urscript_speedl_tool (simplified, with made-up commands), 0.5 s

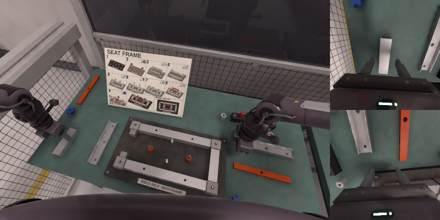R 307 672 260, -1 100 -1, -27 -1 -96, 60. L -469 663 305, -1 100 0, 96 1 -29, 60. Base. Head 3 56. Camera 711, 0 83 56, 100 0 0

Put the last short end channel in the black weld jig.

right: speedl(in_tool([-0.005, 0.007, -0.004, 0.01, 0.00, 0.00]), a=5)
right: rq_move(117)
left: speedl(in_tool([-0.007, -0.005, 0.001, 0.00, 0.01, 0.00]), a=5)
left: rq_move(115)
set_base([0.000, 0.000, 0.002])
set_head([0.00, 0.00])
